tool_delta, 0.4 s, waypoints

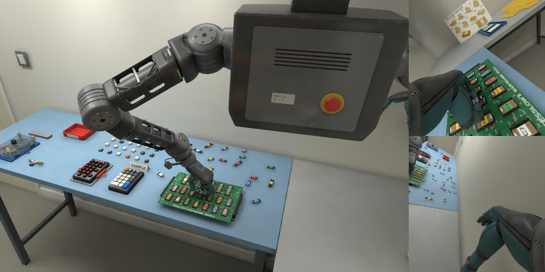R 693 496 941, 1 100 1, -60 0 80, 96, tips 15 -12 123, 21 106 124, 4 106 125, -13 107 122. L -1 776 848, 0 100 1, -94 0 33, 4, tips 18 -33 106, 19 -60 108, 6 -44 66, -10 -41 59. Base. Camera 803, 1 52 85, 100 -1 0

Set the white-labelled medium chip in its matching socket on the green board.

R500500500 L500500507500500500497t500499499i500503498m500500500r500500500
